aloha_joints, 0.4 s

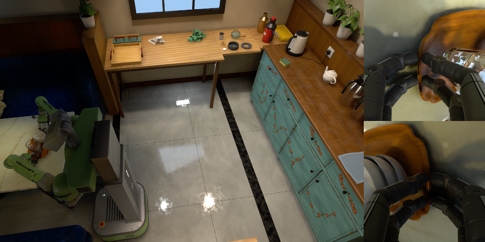R joints 49 57 31 1 84 -139 104, 516 -521 771, 13 57 -81, -4 -81 -58, 1, tips 19 -3 145, 18 14 146, -18 15 145, -18 -3 145. L joints -35 31 53 17 59 -97 152, 539 -270 770, -2 -57 -82, -4 -82 57, 1, tips 18 3 144, 18 -14 145, -18 -14 146, -18 3 145. Torso joints 501. Base. Camera -444 775 2312, -9 -63 -77, -99 14 0
[-0.608, 0.535, 0.921, 0.293, 1.024, -1.689, 2.651, 0.01, 0.018, 0.003, 0.144, 0.018, -0.014, 0.145, -0.018, -0.014, 0.146, -0.018, 0.003, 0.145, 0.860, 0.987, 0.539, 0.016, 1.458, -2.435, 1.808, 0.01, 0.019, -0.003, 0.145, 0.018, 0.014, 0.146, -0.018, 0.015, 0.145, -0.018, -0.003, 0.145, 0.501, 0.000, 0.000, 0.000]

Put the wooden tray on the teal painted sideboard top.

[-0.611, 0.535, 0.917, 0.296, 1.026, -1.680, 2.646, 0.00, 0.018, -0.013, 0.135, 0.018, 0.015, 0.130, -0.018, 0.016, 0.130, -0.018, -0.023, 0.127, 0.857, 0.978, 0.544, 0.019, 1.460, -2.431, 1.803, 0.00, 0.019, 0.013, 0.135, 0.018, -0.015, 0.131, -0.018, -0.015, 0.129, -0.018, 0.022, 0.128, 0.501, 0.000, 0.000, 0.000]
